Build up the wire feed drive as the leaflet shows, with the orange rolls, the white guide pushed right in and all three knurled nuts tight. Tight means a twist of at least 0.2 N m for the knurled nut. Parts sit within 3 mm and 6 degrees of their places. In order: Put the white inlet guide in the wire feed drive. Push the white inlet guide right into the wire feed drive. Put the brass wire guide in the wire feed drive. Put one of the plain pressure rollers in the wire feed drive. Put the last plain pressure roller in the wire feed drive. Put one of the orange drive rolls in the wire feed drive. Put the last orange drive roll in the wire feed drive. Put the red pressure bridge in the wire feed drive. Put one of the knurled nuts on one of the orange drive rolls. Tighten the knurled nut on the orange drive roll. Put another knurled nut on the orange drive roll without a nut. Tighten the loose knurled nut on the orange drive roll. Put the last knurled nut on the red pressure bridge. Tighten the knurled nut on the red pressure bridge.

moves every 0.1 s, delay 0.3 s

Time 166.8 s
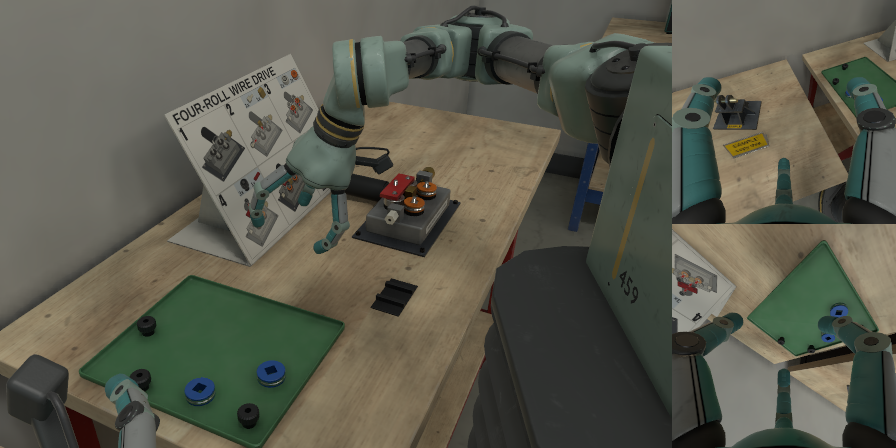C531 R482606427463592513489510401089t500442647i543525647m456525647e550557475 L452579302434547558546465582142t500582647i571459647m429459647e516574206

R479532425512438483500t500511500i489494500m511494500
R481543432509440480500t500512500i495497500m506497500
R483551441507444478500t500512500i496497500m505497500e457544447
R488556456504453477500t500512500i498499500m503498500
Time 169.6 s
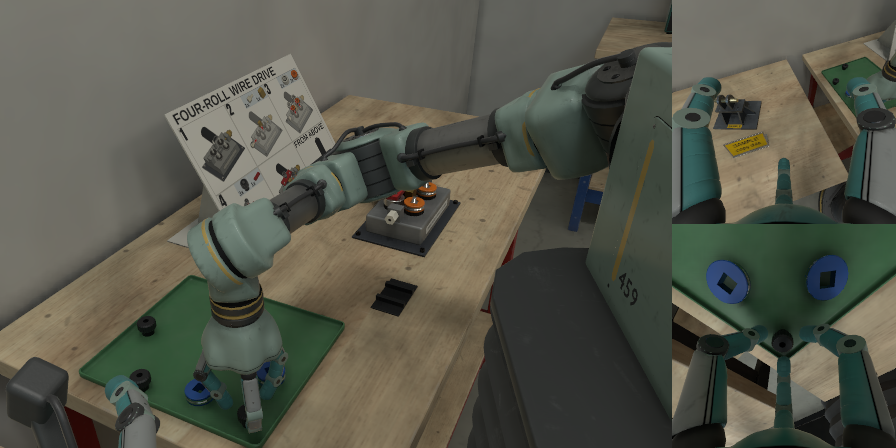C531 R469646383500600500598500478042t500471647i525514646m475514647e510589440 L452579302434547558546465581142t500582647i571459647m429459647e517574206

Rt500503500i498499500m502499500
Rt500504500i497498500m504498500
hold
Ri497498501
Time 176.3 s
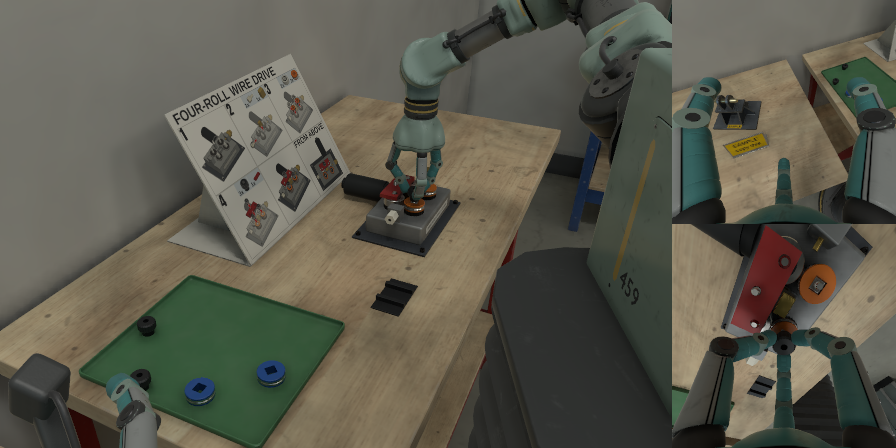C531 R535631503501600501589500455021t500482646i516509645m484509645e588534475 L452579302434547558546465582142t500582647i571459647m429459647e516574206

Rt500521488i475485483m526484481
hold
R501501499500511500500t500522488i474485482m527484481
R501501499500533500500t500522487i473484481m527483480
R501501499500556500500t500523487m528483480
R501501499500572500500m527482480
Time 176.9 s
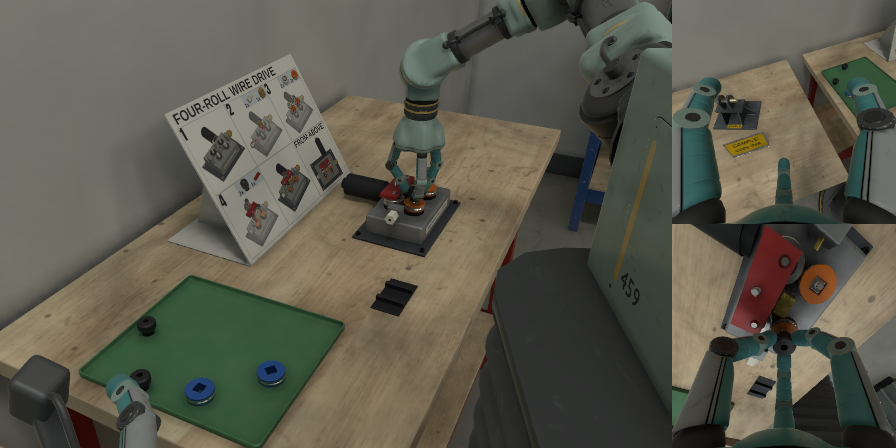C531 R535631503501600501589500455020t500482645i516509645m484509645e588534475 L452579302434547558546465582142t500582647i571459647m429459647e516574206

R501501499500579500500i472485480
R501501499500582500500
R501501499500583500500
R501501499500584500500
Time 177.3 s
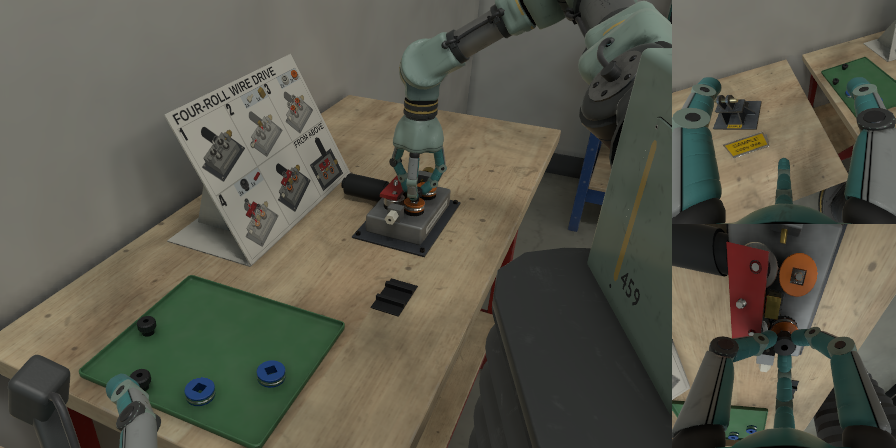C531 R535631503501600501562500422020t500483645i516509645m485510645e587533475 L452579302434547558546465582142t500582647i571459647m429459647e516574206

R501501499500584500500
R501501499500583500500
R501501499500583500500
R501501499500583500500
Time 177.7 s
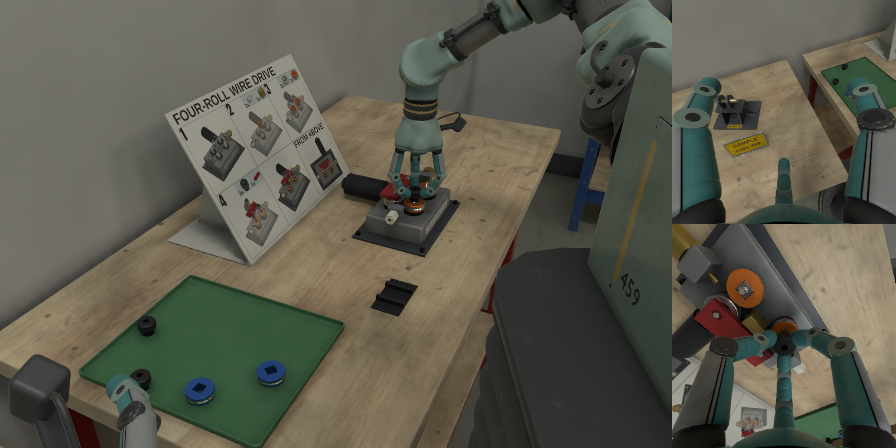C531 R535632503501600500482500402020t500482645i516509645m484509645e584531475 L453579302434547558546465582142t500582647i571459647m429459647e516574206

R501500499500584500500
R501501499500584500500
R501501499500584500500
R501501499500583500500
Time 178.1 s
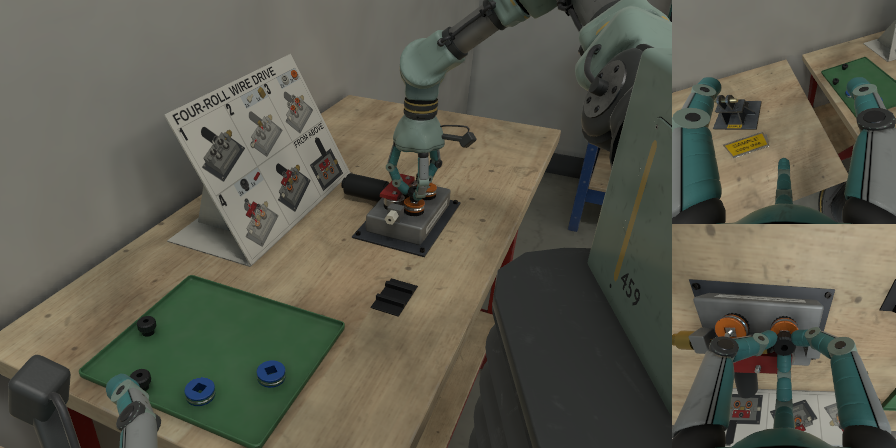C531 R535632503501600499414501449020t500482645i516509645m484509645e582528475 L452579302434547558546465582142t500582647i571459647m429459647e516574206

R501501499500583500500
R501501499500583501500
R501501499500583501500
R501501499500584501500
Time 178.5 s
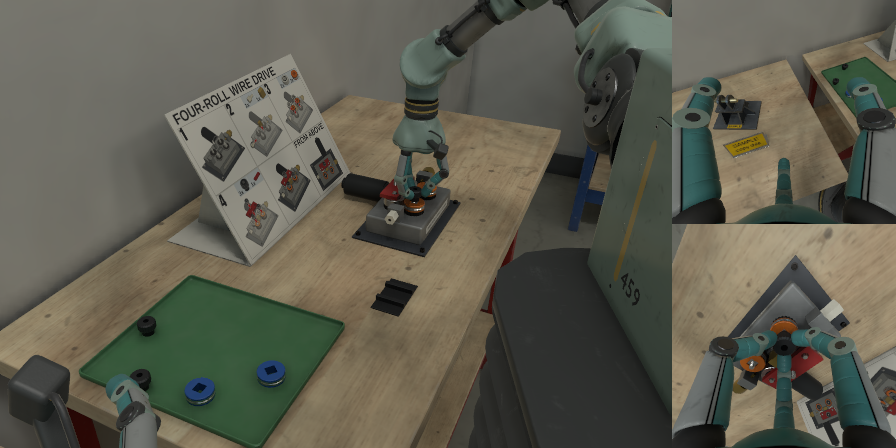C531 R535632503500600499406501533020t500482645i516509645m484509645e578525474 L452579302434547558546465582142t500582647i571459647m429459647e516574206

R501501499500584500500
R501500499500584500500
R501500499500583500500
R501500499500582500500e476492495
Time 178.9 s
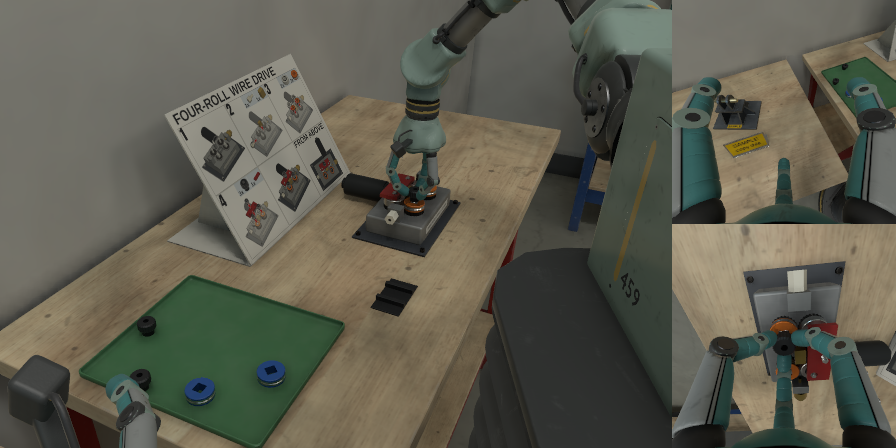C531 R535632502499600499463500593020t500482645i516509645m484509645e573521473 L452579302434547558546465582142t500582647i571459647m429459647e516574206

R501501499500580500500e483496497
R501501499500580500500e490498498
R501501499500573500500t500516492i480490489m519487488e493500499
R501501499500553500500t500504498i495497498m505497498
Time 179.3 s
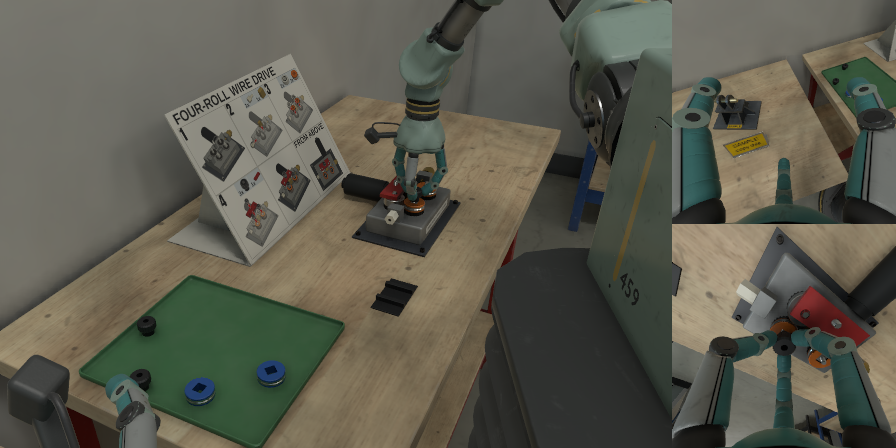C531 R535632502499600500546500589020t500482645i516509645m484509645e565517472 L452579302434547558546465582142t500582647i571459647m429459647e516574206

Rt500499500i501500500m499500500e499503501
R501501499500514500500t500498500i502501500m498501500
R501501499500498500500t500497500i502502500m497501500
R502500499500474500500t500495500i503503500m496502500
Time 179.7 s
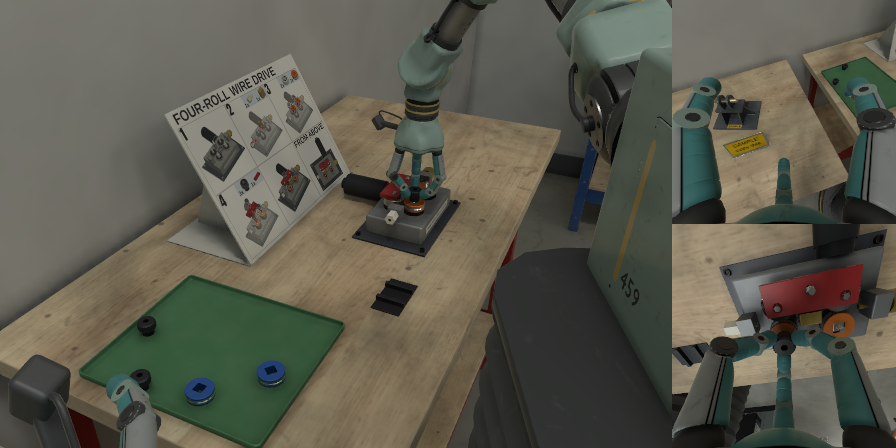C531 R535632503500600501595500532021t500482645i516509645m484510645e563516471 L453579302434547558546465581142t500582647i571459647m429459647e516574206

R502499499500449501500t500493501i505504501m495503501
R501498499500431501500t500495501i504503501m496502501
R501498499500422501500t500497501
R501498499500419500500i502501501
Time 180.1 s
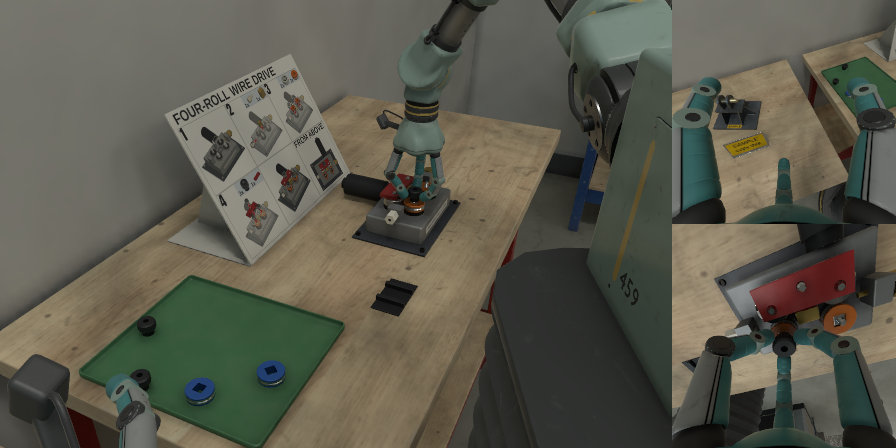C531 R535633503500600501596500527028t500478645i519511645m481511645e564517471 L452579302434547558546465582142t500582647i571459647m429459647e516574206

R501498500500417500500
R501498500501417500500m499501500
R500499500500417500500
R500498499500417500500
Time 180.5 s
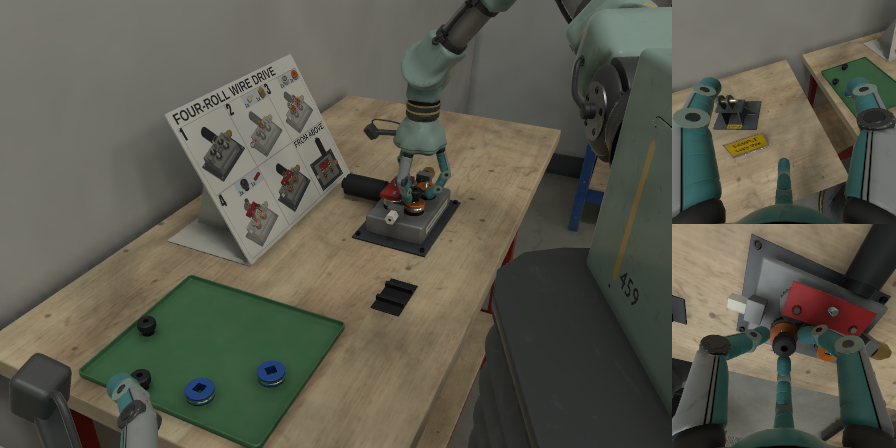C531 R535632502499600500552501586037t500473646i523514646m477513646e573521473 L453579302434547558546465581142t500582647i571459647m429459647e516574206

R500499499500417500500
R501498499500417500500
R501498499500417501500
R501498499500417501500
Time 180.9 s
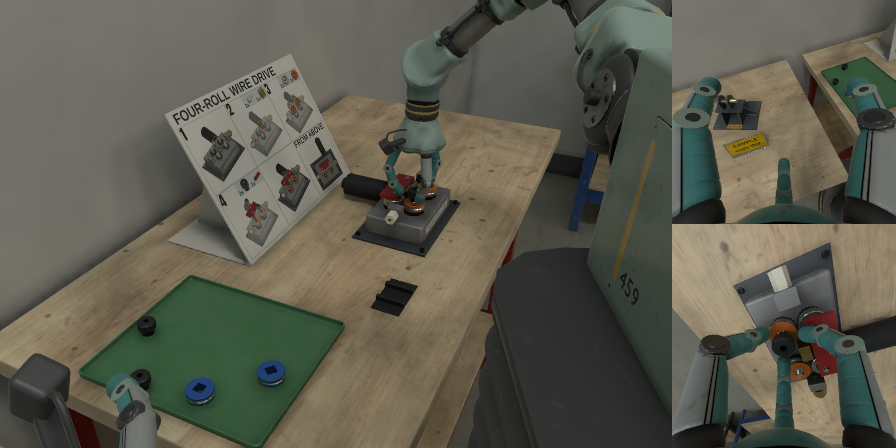C531 R535632503499600499468501595038t500473647i524514647m476514646e579526475 L452579302434547558546465581142t500582647i571459647m429459647e516574206

R501499499500417500500
R501499499500417500500
R501499499500417500500
R501498499500418500500
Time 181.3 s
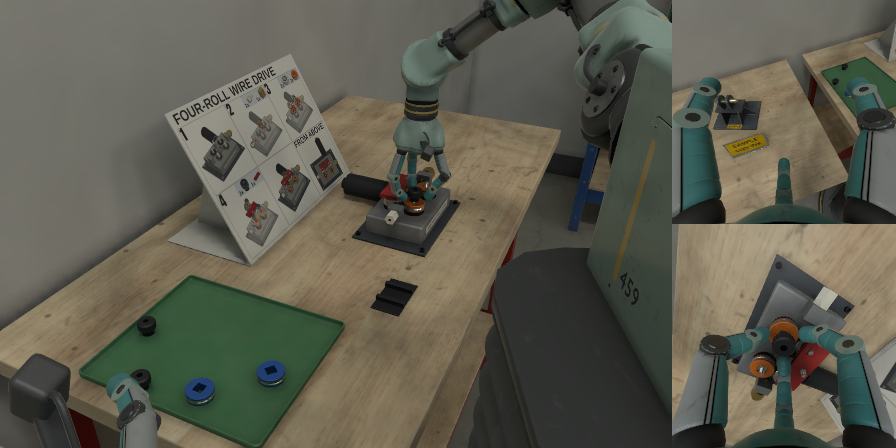C531 R535632503500600498407500537039t500473647i524514647m476514646e583529475 L452579302434547558546465581142t500582647i571459647m429459647e516574206

R501498499500417500500
R501498498500417500500t500499500
R501499498500417500500
R501499499500417501500
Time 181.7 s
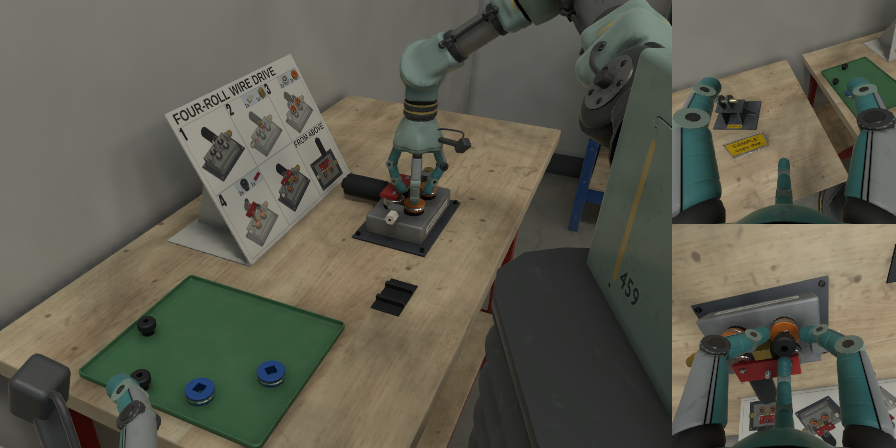C531 R535632503501600499412500453039t500473647i524514647m476514646e585532475 L452579302434547558546465582142t500582647i571459647m429459647e516574206

R501498499500417501500
R501498499500417501500
R501498499501417500500
R501498499501417500500
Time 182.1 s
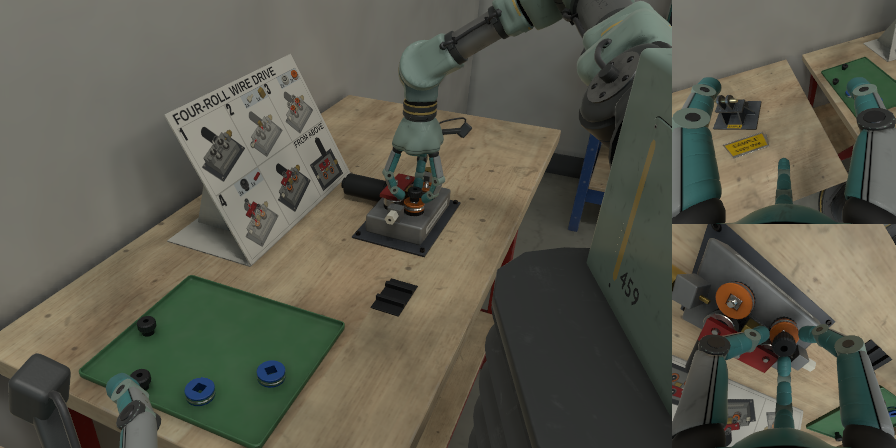C531 R535632503502600500478500402039t500472647i524514647m476514646e586534476 L452579302434547558546465582142t500582647i571459647m429459647e516574206

R501498499500424500500e506508500
R501498499500446500500
R501499499500469500500
hold
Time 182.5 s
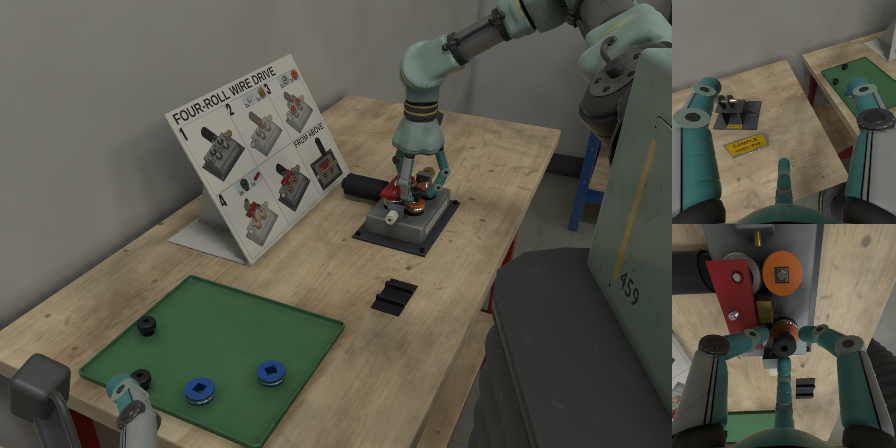C531 R535632503501600501560500420039t500472647i524514647m476514646e588535476 L452579302434547558546465582142t500582647i571459647m429459647e516574206

hold
hold
hold
R501498499500504500500t500505500i495497500m504497500
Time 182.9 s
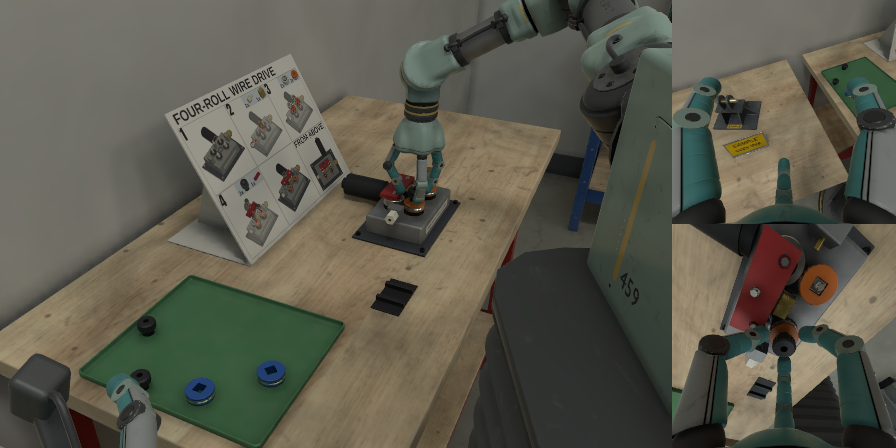C531 R535632503500600501590500456039t500472647i524514647m476514646e589537475 L452579302434547558546465582142t500582647i571459647m429459647e516574206

R501498499500507500500m508495500
R501498499500510500500t500505500m503498501
R501498499500514500500t500505500i495497500m504498500
R501498499500532500500t500505500m503498500
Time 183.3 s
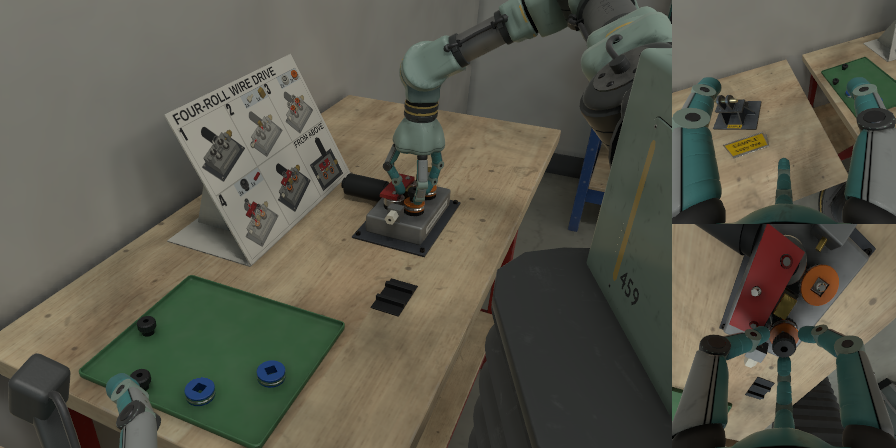C531 R535632503500600501590500456035t500474647i522513647m478513646e589537476 L452579302434547558546465582142t500582647i571459647m429459647e516574206

R501498499500552500500t500506498i491495496m509495496
R501499499500569500500t500514493i481489489m519489489
R501499499500577500500t500517490i477487485m523486485
R501498499501581500500t500515492i479489488m520487488
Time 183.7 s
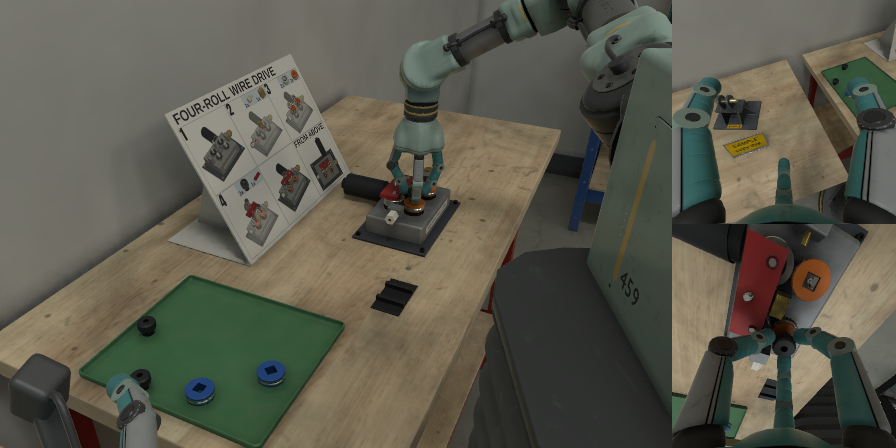C531 R535632503501600501579500439025t500480647i518510647m482511647e589537476 L452579302434547558546465582142t500582647i571459647m429459647e516574206

R501498499501582500500t500515492i478489486m520486487
R501497499501583500500t500518491i475488484m523484485e495496500
R501497499500583500500t500519490i474487483m524484484
R501497499500583500500i474487483m525484483
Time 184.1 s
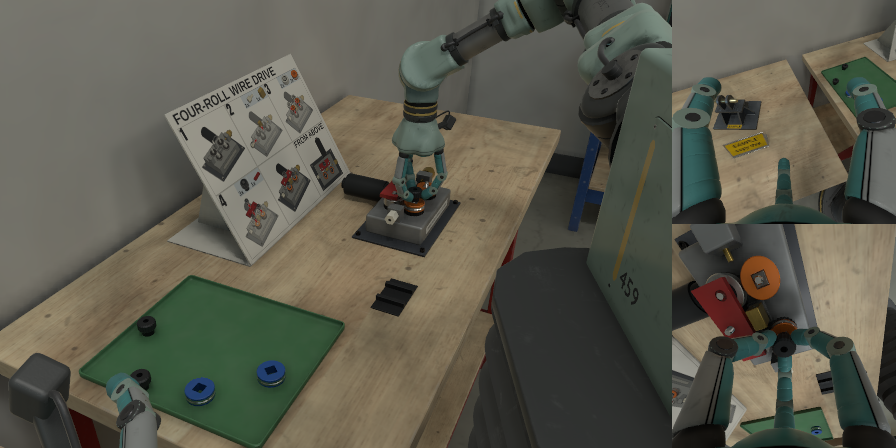C531 R535633503501600500512500401021t500482645i517508646m485510645e587535476 L452579302434547558546465582142t500582647i571459647m429459647e516574206

R501497499500583500500m524484483
R501497499500583500500
R501497499500583500500
R501498499500583500500
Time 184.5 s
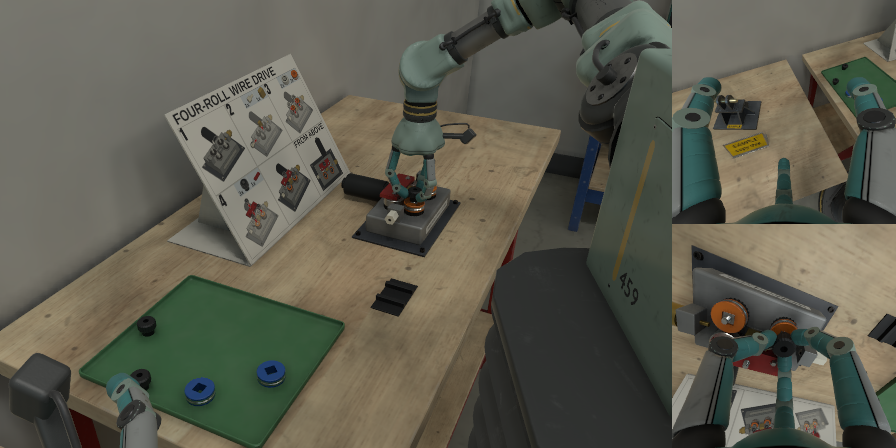C531 R535633503501600499433500426020t500482645i516508646m485510645e586533476 L452579302434547558546465582142t500582647i571459647m429459647e516574206

R501497499500582500500
R501497499500582500500
R501497499500582500500e492492499
R501497499500583500500
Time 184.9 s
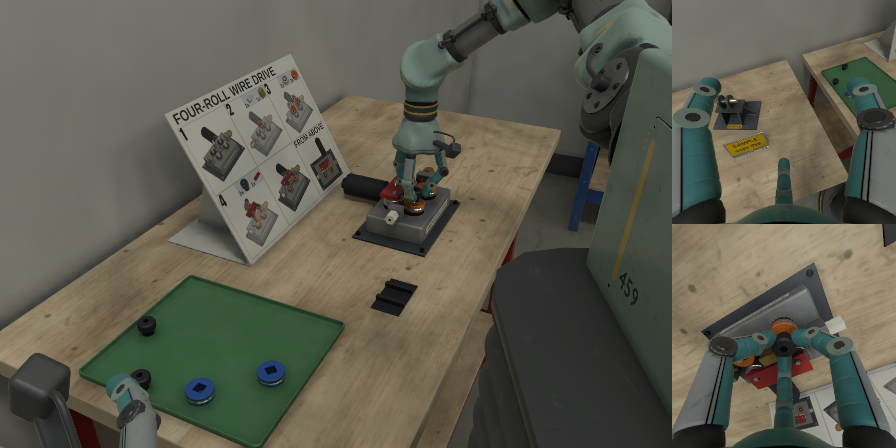C531 R535633503501600498400501503020t500482645i516508646m485510645e583531475 L452579302434547558546465582142t500582647i571459647m429459647e516574206

R501498499500583500500
R501498499500583500500i474488483m523483484
R501497499500583500500
R501497499500582500500
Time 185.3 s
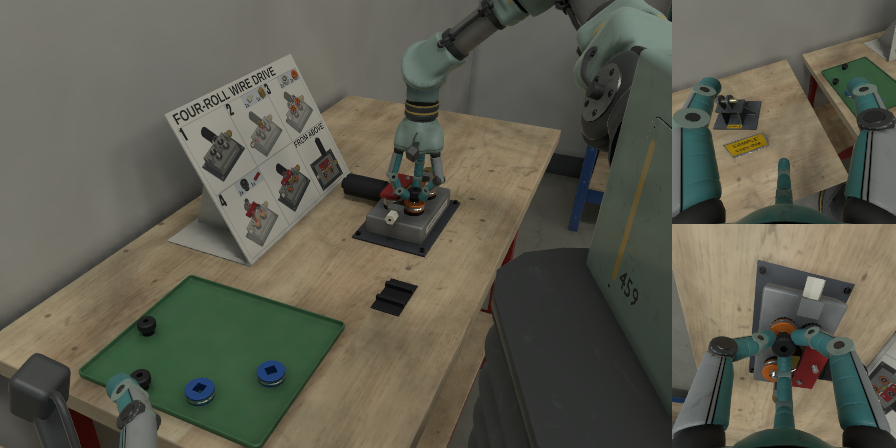C531 R535633503499600498437501578020t500482645i516508646m485510645e581528475 L452579302434547558546465582142t500582647i571459647m429459647e516574206

R501497499500582500500
R501497499500582500500
R501497499500583500500
R501497499500583500500
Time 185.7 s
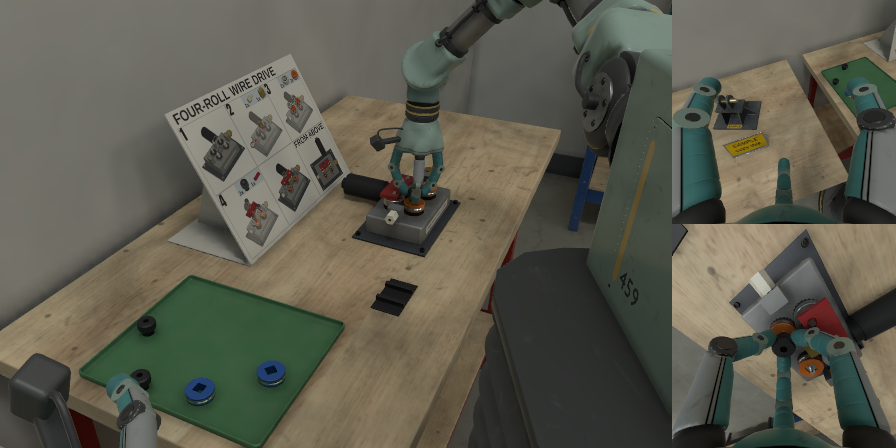C531 R535633503499600499518501598020t500482645i516509645m484509645e577524474 L452579302434547558546465582142t500582647i571459647m429459647e516574206

R501497499500579500500t500515493i480490489m519487489
R501498499500559500500t500505498i493497497m507495497
R501497499501536500500t500499500i501500500m499500500
Rt500498500i502501500m499501500
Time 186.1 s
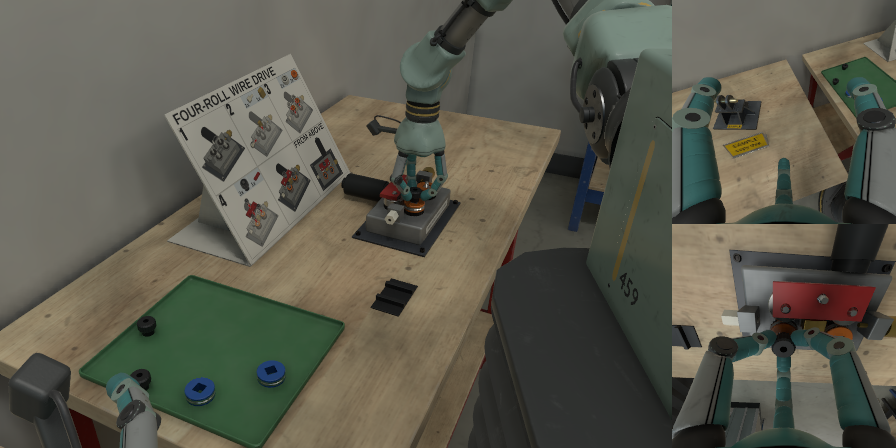C531 R535633503499600500587501550020t500482645i515509645m484509646e570519473 L452579302434547558546465582142t500582647i571459647m429459647e516574206

R501498499500502500500t500497500i503501500m498501500
R501498499500478500500t500496499i503502499m497501499
R501499499500453500500t500494500i505503500m494502499
R502499499500433500500m495503500
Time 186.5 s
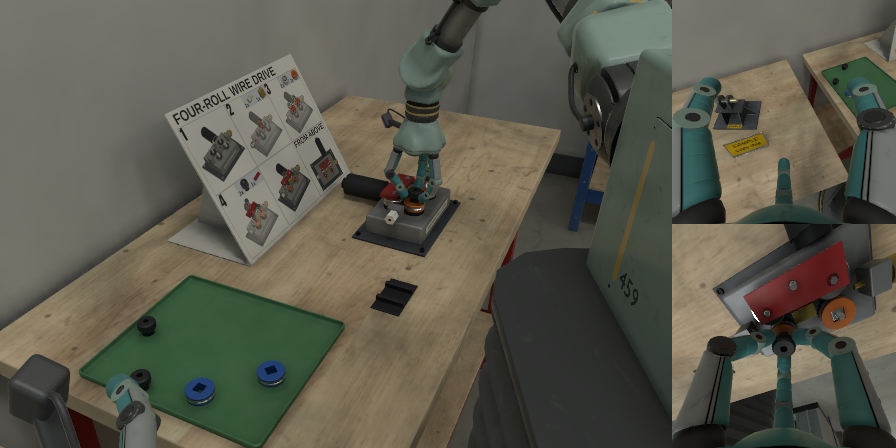C531 R535632503499600501599501511025t500479646i518510646m482511647e564517471 L452579302434547558546465582142t500582647i571459647m429459647e516574206

R502499499500423500500t500497501i504503501
R502498499500419500500m499501501
R501499499500417500500t500499501
R501499499500417500500
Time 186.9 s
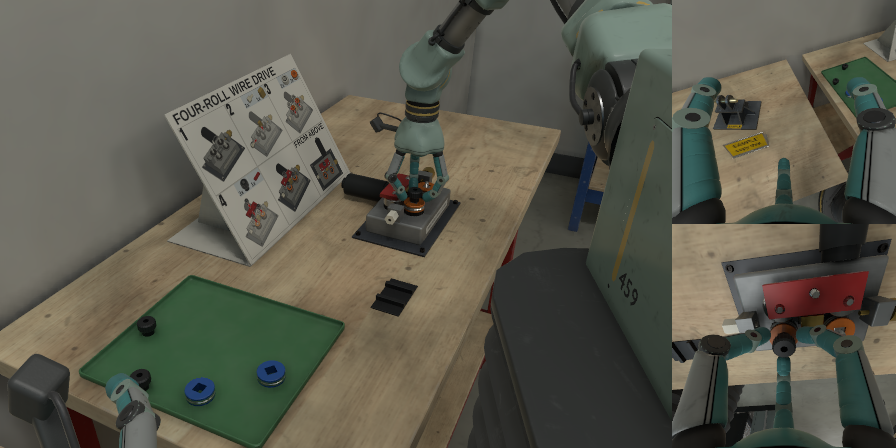C531 R535633503499600500584501554036t500474646i522512646m477513646e568518472 L452579302434547558546465581142t500582647i571459647m429459647e516574206

R500499499500417500500
R500498499500417500500
R500498499500417500500
R501498499500417500500
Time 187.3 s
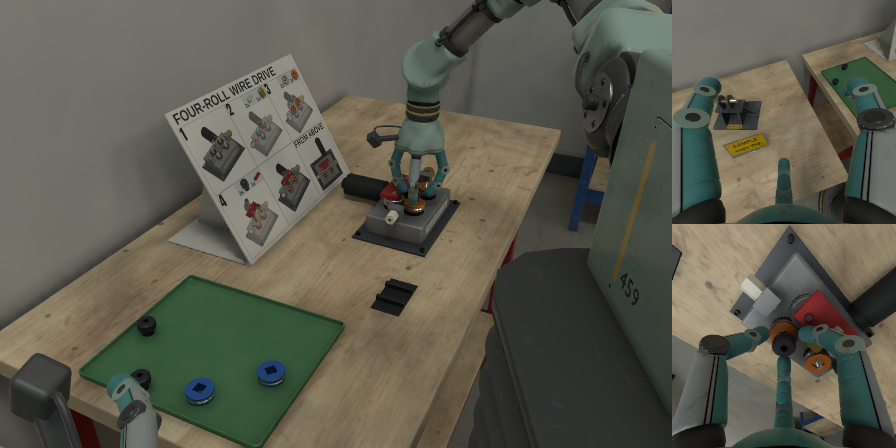C531 R535633503499600499514501599039t500472647i524514646m476514647e576523474 L453579302434547558546465581142t500582647i571459647m429459647e516574206

R501498499500417501500
R501499499500417501500
R501499499500417501500
R501499499500417500500
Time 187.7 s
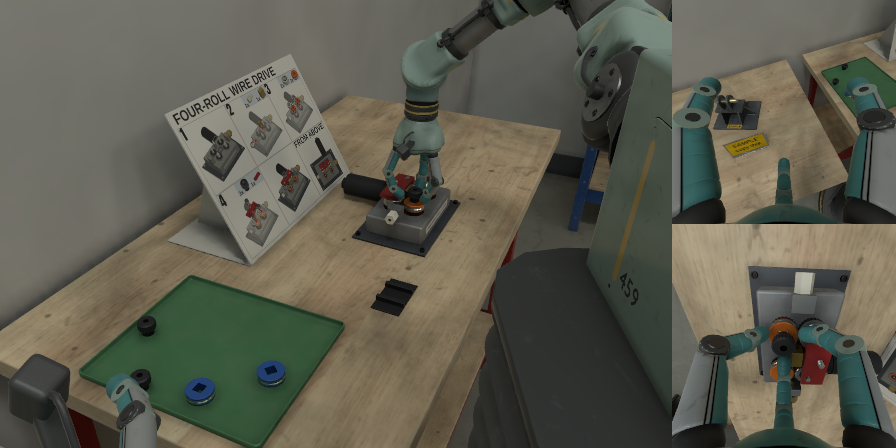C531 R535632503500600499434501575039t500472647i524514646m476514647e581528475 L452579302434547558546465582142t500582647i571459647m429459647e516574206

R501498499500417500500
R501498499500417500500
R501498499501417500500
R501499498500417500500
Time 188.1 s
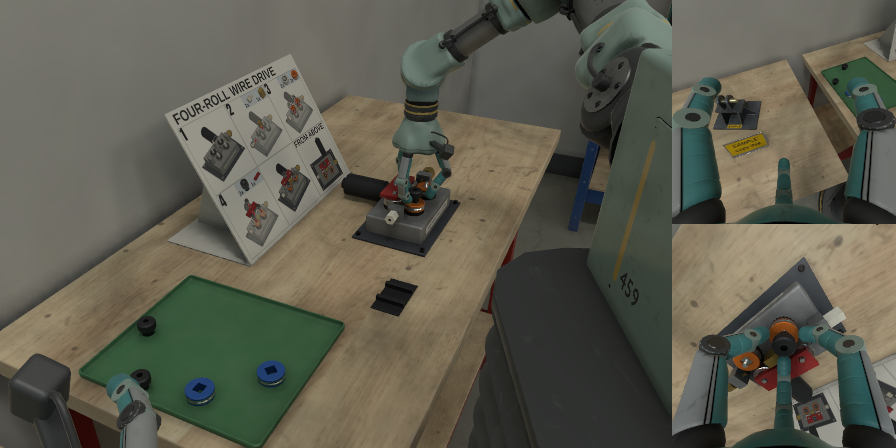C531 R535633503500600498400500498039t500472647i524514646m476514647e584531475 L452579302434547558546465582142t500582647i571459647m429459647e516574206

R501499498500417500500
R501498499500417500500
R501498499500417501500
R501498499500417501500
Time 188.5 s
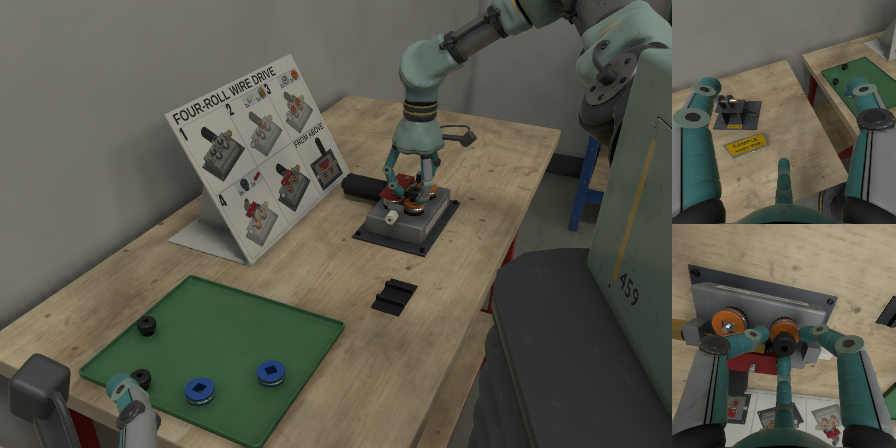C531 R535633503501600499437500423039t500472647i524514646m476514647e586533476 L452579302434547558546465582142t500582647i571459647m429459647e516574206

R501498499500417501500
R501498499500417500500
R501498499501421500500
R501498499501441500500
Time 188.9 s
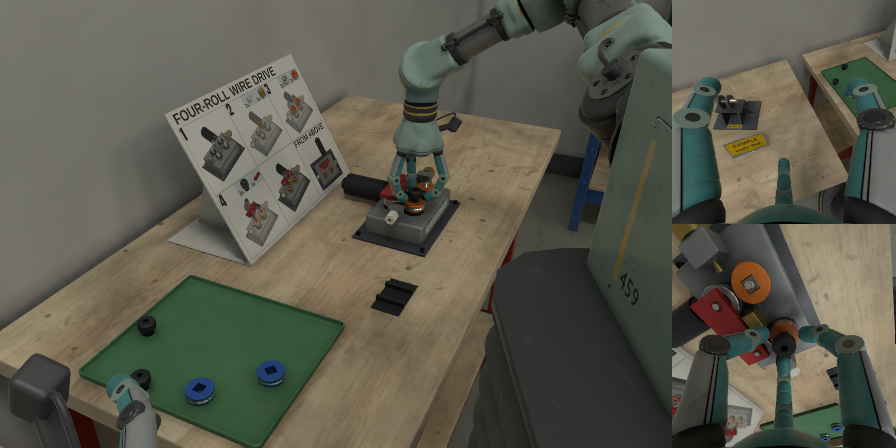C531 R535633503501600500518500402039t500472647i524514646m476514647e587535476 L452579302434547558546465582142t500582647i571459647m429459647e516574206

hold
R501499499500484500500
hold
hold
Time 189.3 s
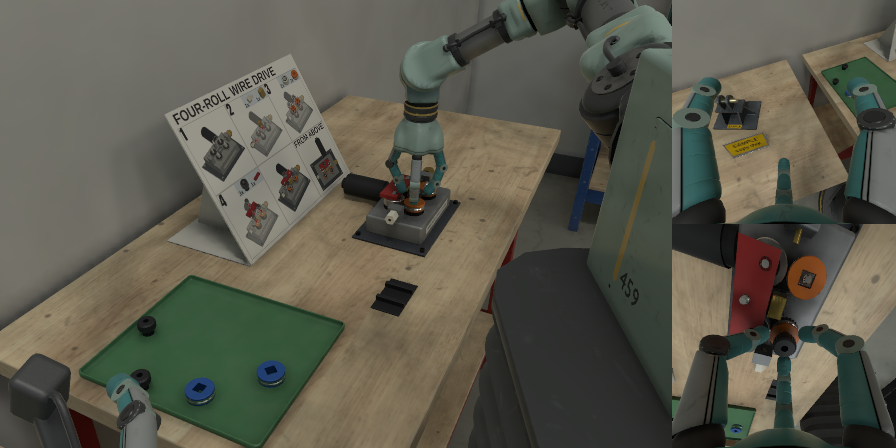C531 R535633503500600501581500441039t500472647i524514646m476514647e589536476 L452579302434547558546465582142t500582647i571459647m429459647e516574206

R501498499
hold
R501498499500501500500t500505500i497498500m504498500
R501498499500504500500i496498500
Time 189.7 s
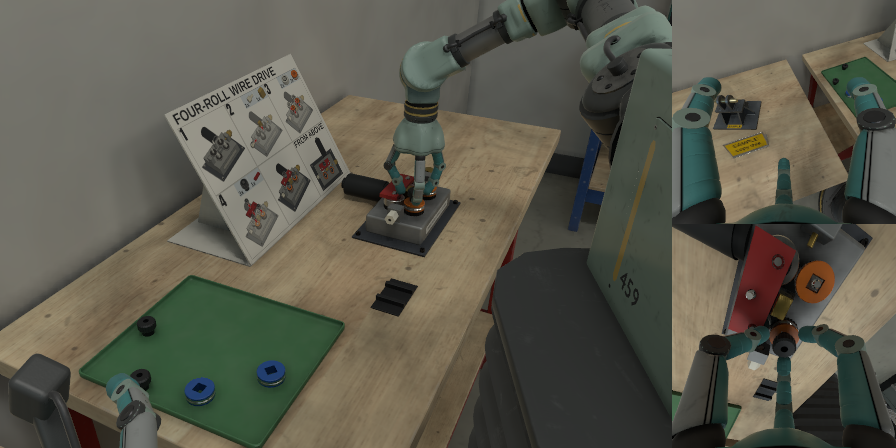C531 R535633503501600501586500449039t500473647i524514646m476514647e589536476 L452579302434547558546465582142t500582647i571459647m429459647e516574206

R501498499500507500500t500505500i496498500m504497500
R501498499500510500500t500505500i496498500m504497500
R501499499500514500500t500505500i496498500m504497500
R501499499500532500500i496497500e500501500
R501499499500552500500t500509496i489493495m512493494
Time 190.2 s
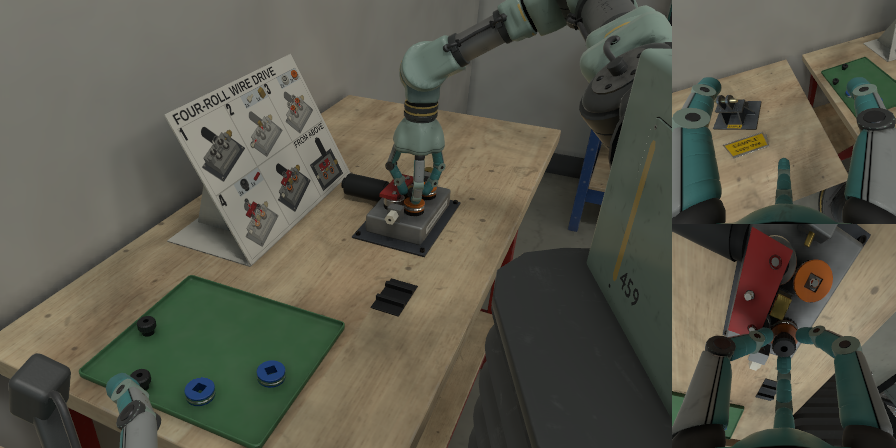C531 R535633503501600501584500445030t500478647i520512647m480511647e589536476 L452579302434547558546465582142t500582647i571459647m429459647e516574206

R501499499500569500500t500515492i481490489m519489488
R501499499500578500500t500513493i484493491m516490490
R501498499501581500500t500510495i486494493m513491493
R501498499501582500500t500511495i484494492m514490492
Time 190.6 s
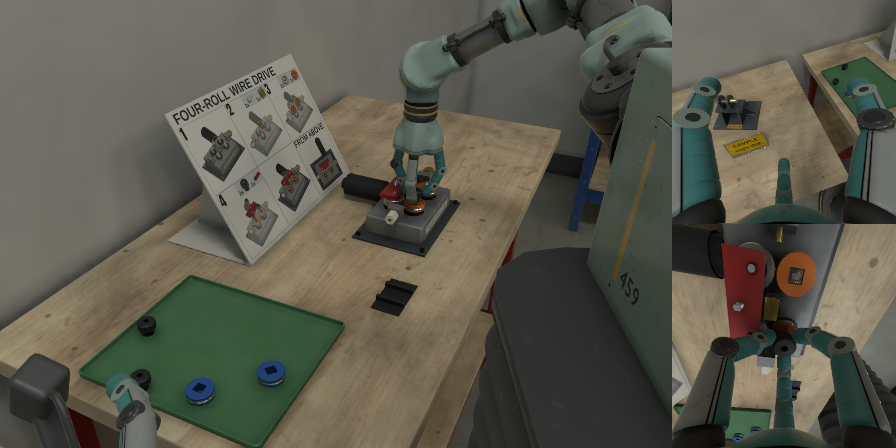C531 R535633503501600501560500420023t500481647i518509646m484510646e589536476 L452579302434547558546465582142t500582647i571459647m429459647e516574206

R501498499500582500500t500515493i480492489m517488489
R501498499500583500500t500516492i479491488m519487488
R501498499500583500500
R501498499500583500500
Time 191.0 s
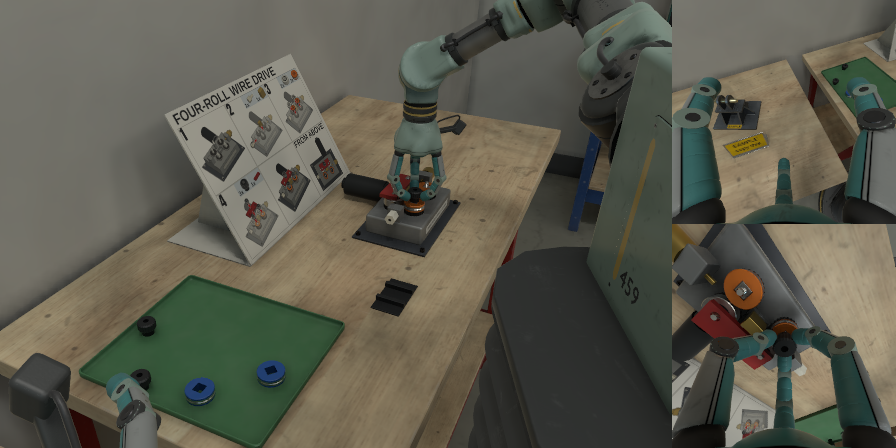C531 R535633503501600500481501402021t500482646i517509646m484510646e587535476 L452579302434547558546465582142t500582647i571459647m429459647e516574206

R501497499500583500500i479491488m519487488e494496500
R501497499500583500500
R501498499500583500500
R501498499500582500500
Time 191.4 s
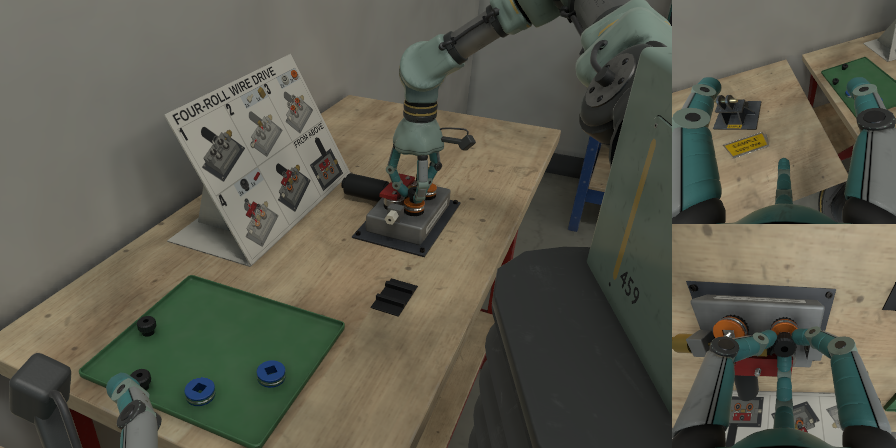C531 R535633503501600499413501450021t500482646i517509646m484510646e585532476 L452579302434547558546465582142t500582647i571459647m429459647e516574206

R501498499500582500500
R501498499500582500500
R501498499500583500500
R500497499500583500500
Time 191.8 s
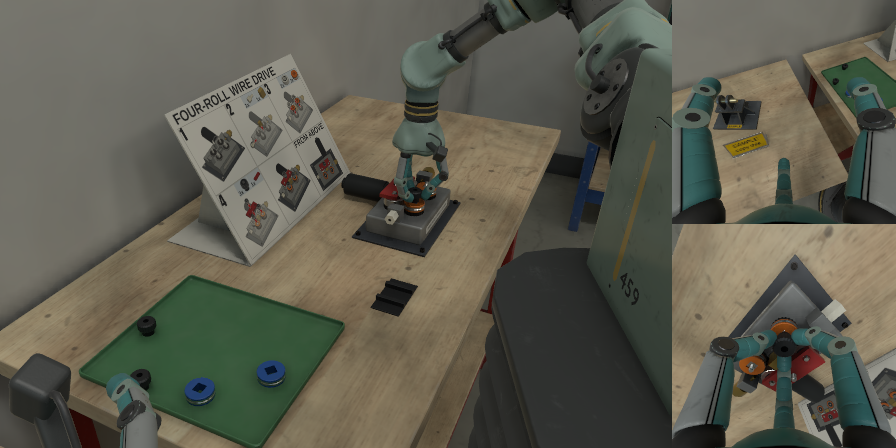C531 R535633503500600499406501534021t500482646i517509646m484509646e583530475 L453579302434547558546465582142t500582647i571459647m429459647e516574206

R501498499500583500500
R501497499501583500500i478492488m519486488
R501497499501583500500
R501497499501582500500
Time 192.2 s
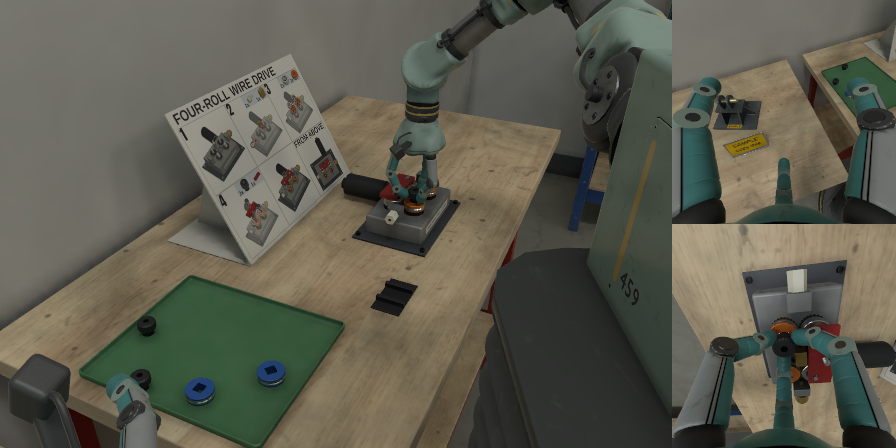C531 R535633503499600499464501593021t500482646i517509645m484509646e580527475 L452579302434547558546465582142t500582647i571459647m429459647e516574206

R501497499500582500500
R501497499500582500500
R501497499500583500500
R501497499500579500500t500512494i484493492m515490491
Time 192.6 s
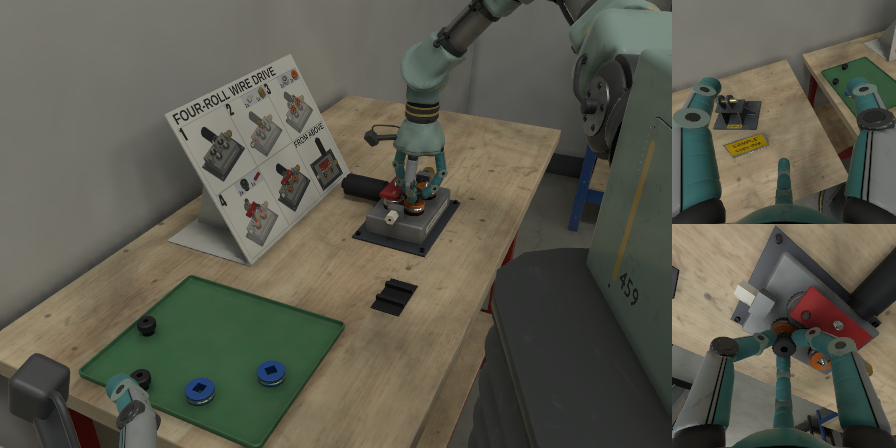C531 R535633503499600500548500588021t500482646i516509645m483509646e575522474 L452579302434547558546465582142t500582647i571459647m429459647e516574206

R501498499501559500500t500504499i495498498m505496498
R501497499501536500500t500499500i501500500m499500500
Rt500498500i502501500m498501500
R501498499500502500500t500497500i502502500m498501500
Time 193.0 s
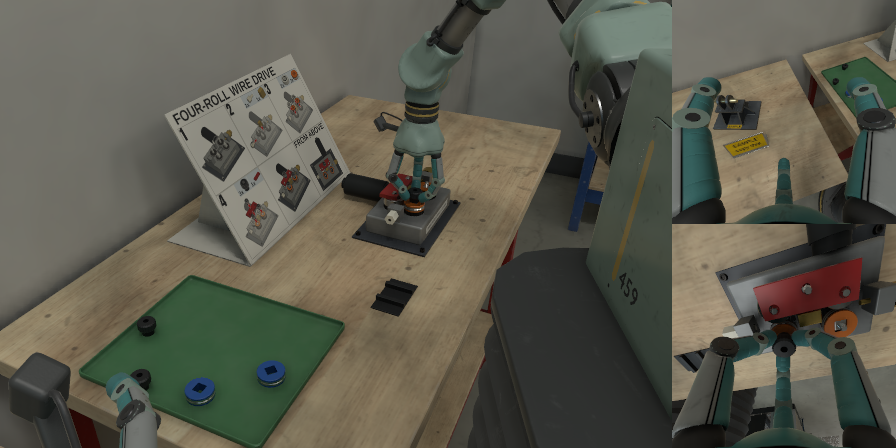C531 R535633503500600500597500523021t500482646i516510645m483509646e567518472 L452579302434547558546465582142t500582647i571459647m429459647e516574206

R501498499500478500500t500496500i503502500m497502500
R501499499500452500500t500494500i505503500m495503500
R502499499500432500500m496503500
R502499499500422500500
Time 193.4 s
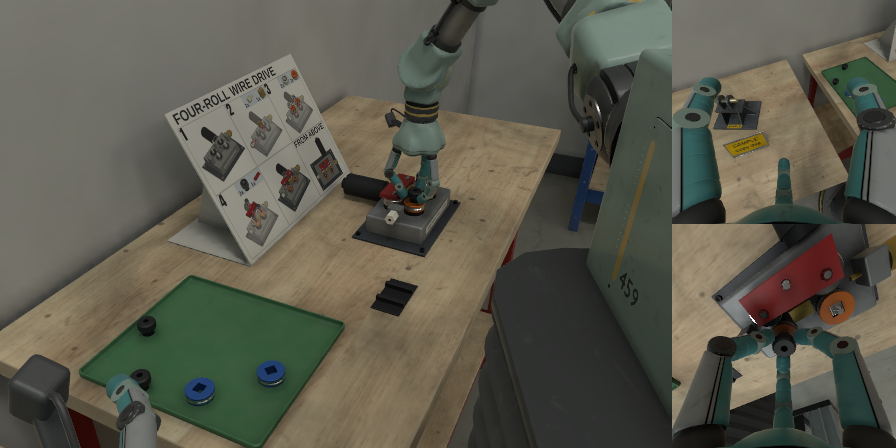C531 R535633503500600501600500503027t500479646i519511646m481510646e563516471 L452579302434547558546465582142t500582647i571459647m429459647e516574206

R502499499500418500500t500498500i502501501
R501498499500417500500
R501498499500416500500
R500498499500416500500
